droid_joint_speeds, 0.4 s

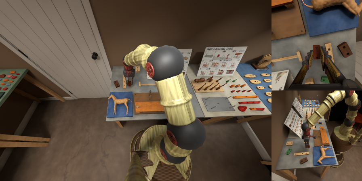R joints -24 15 28 87 0 47 31, 570 248 83, 2 1 -100, 12 99 1, 25. Torso joints 175. Base. Head 0 58. Camera 46 195 801, 52 0 -85, 0 -100 0

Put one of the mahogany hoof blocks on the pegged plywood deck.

[0.06, -0.54, 0.14, 0.59, -0.02, -0.17, -0.19, 0.88, 0.000, 0.000, 0.000, 0.000, 0.00, 0.00]
